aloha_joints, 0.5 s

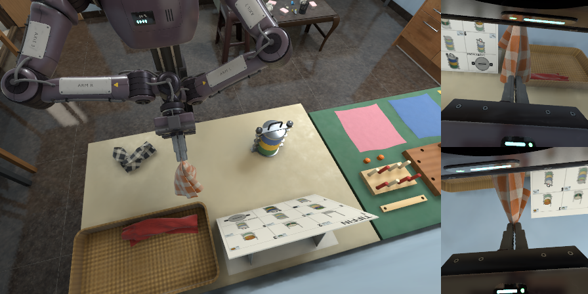R joints 62 30 -89 114 -8 -86 -83, 541 -5 311, 88 -3 -48, 3 100 0, 3. L joints 73 21 -124 111 27 -85 93, 490 -5 218, 88 -3 -48, -3 -100 0, 2. Torso joints 846. Base. Camera 838 35 844, -49 13 -86, 24 97 1
[1.282, 0.364, -2.167, 1.930, 0.479, -1.482, 1.631, 0.02, 1.075, 0.516, -1.545, 1.998, -0.139, -1.509, -1.444, 0.03, 0.846, 0.000, 0.000, 0.000]

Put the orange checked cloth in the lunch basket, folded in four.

[0.914, 0.515, -1.684, 2.018, 0.308, -1.472, 1.342, 0.00, 0.698, 0.412, -1.069, 1.975, -0.256, -1.540, -1.754, 0.00, 0.847, 0.000, 0.000, 0.000]
